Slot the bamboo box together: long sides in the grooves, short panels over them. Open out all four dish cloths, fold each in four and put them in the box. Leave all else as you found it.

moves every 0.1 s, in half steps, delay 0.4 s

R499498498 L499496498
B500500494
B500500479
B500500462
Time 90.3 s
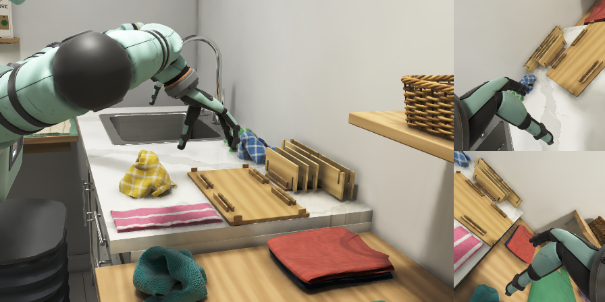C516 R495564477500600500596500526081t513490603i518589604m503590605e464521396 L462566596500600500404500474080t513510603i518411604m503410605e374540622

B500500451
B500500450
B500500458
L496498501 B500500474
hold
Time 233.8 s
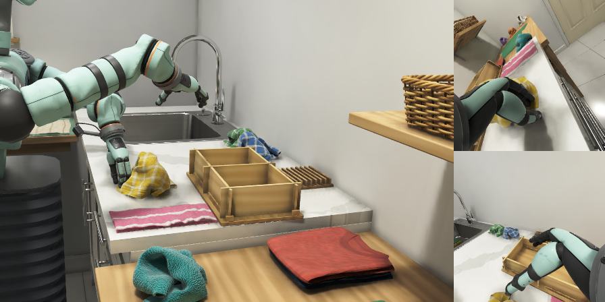C516 R475555537475571566594500535081t513490603i518589604m503590605e409549458 L434612552500600500435500576018t513475605i517443605m503445605e406576642

Lt500495500i500505500m500505500
Lt500495500i500505500m500505500
Lt500495500i500505500m500505500
Lt500494500i500505500m500505500
Lt500494499i500505500m500505500
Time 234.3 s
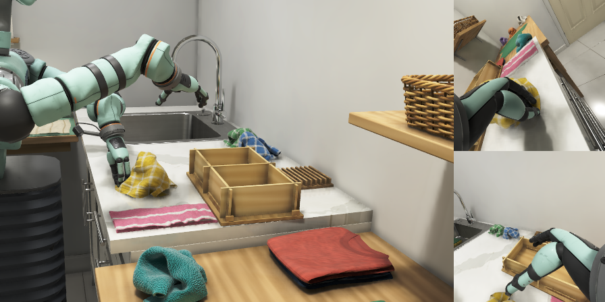C516 R475555537475571566594500535081t513490603i518589604m503590605e409549458 L434612552500600500435500576004t513468605i518450605m503453605e406576642

Li500506499m500505500
Li500506498
Lt501489497m500502499
Lt502479492i498511495m501504497
Lt504470486i497517492m501507495
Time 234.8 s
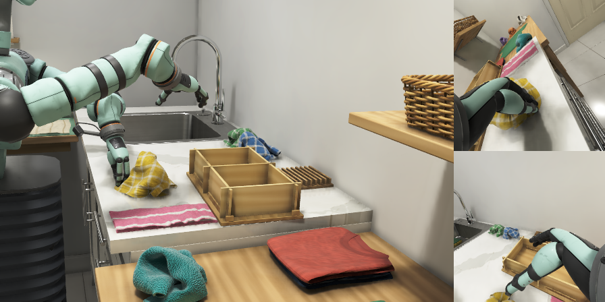C516 R475555537475571566594500535081t513490603i518589604m503590605e409549458 L434611552500600500435500576000t513464605i518456606m503459606e406576642

Lt505470485i498518491m501508495
hold
Lt505474486
hold
hold
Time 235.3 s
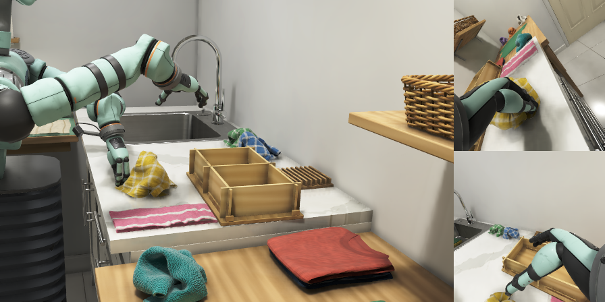C516 R475555537475571566594500535081t513490603i518589604m503590605e409549458 L434612552500600500435500576000t511458604i518459605m503460605e406576642

L498496501
L498490501
L499482504
L499476504
L499470504
L500464506
L501458511t501506501i500499501m500498501
L501454511
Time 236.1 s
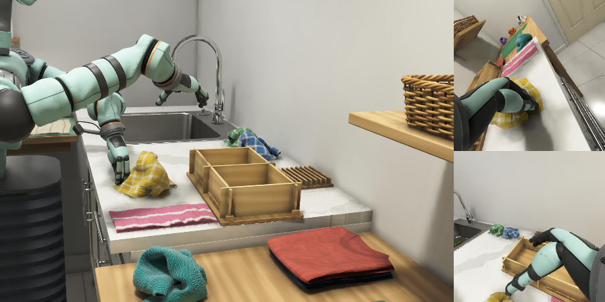C516 R476555537475571566594500535081t513490603i518589604m503590605e409549458 L434610552500600501435499576000t511457604i518459605m503460605e406575643

L501452511
L501454511t502495498i499506498m500501499
L502464509t502496498i499505498
L500474508t501500499i500502499m500499500
L498484506t501501500i500501500
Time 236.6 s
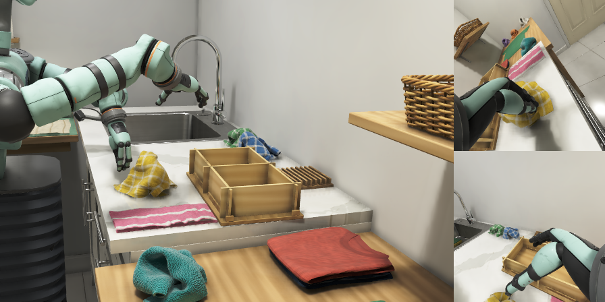C516 R475555537475571566594500535081t513490603i518589604m503590605e409549458 L435599554500600500435500576000t512461604i518457606m503459605e408567644

Lt501499499i500502499
hold
hold
L497502497t500501500i500501500m499498501
L498508493500496500500t500508501i500495501m499492501
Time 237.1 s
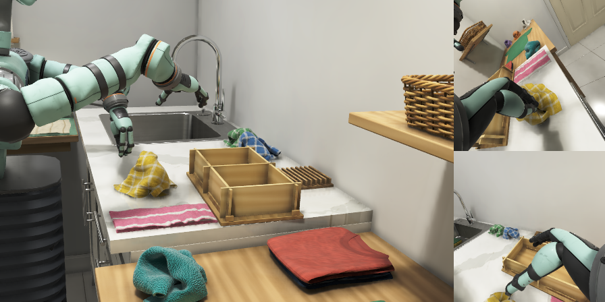C516 R475555537475571566594500535081t513490603i518589604m503590605e409549458 L436592556500600501435499576000t512462604i519457606m503459605e409563645

L497512489500494500500t500516501i501486501m499488501
L496516486500492500500t500517501i500485501m500486501
L496518486499492498500i499489499m501490500
L496516486499492498500t500505500i499496499
L498518487500492500500
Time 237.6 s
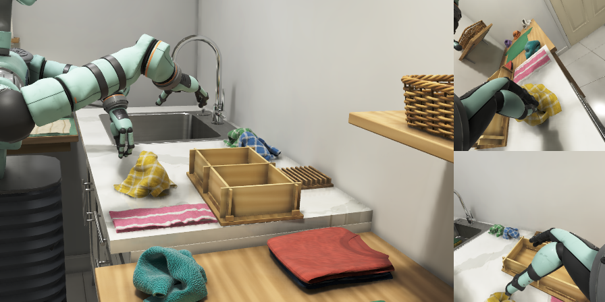C516 R475555537475571566594500535081t513490603i518589604m503590605e409549458 L436594555500600501434499575000t512465604i519455606m502454606e409564644

L498518487500492500500
L497520489500494500500
L500524492500496500500t501499500i499501499
L501528496
L501528498m500501500
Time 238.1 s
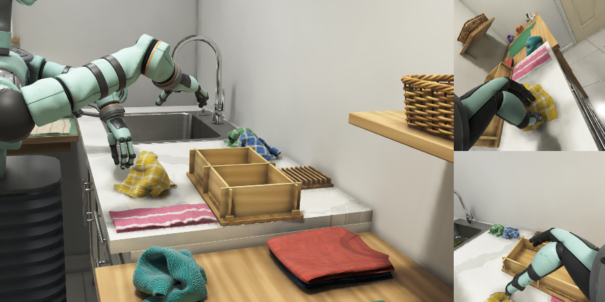C516 R475555537475571566594500535081t513490603i518589604m503590605e409549458 L436600550500600500428500570024t512479604i519442606m503442606e409567639

L501526498
L501524498
L498518499
L498512501
L498508501
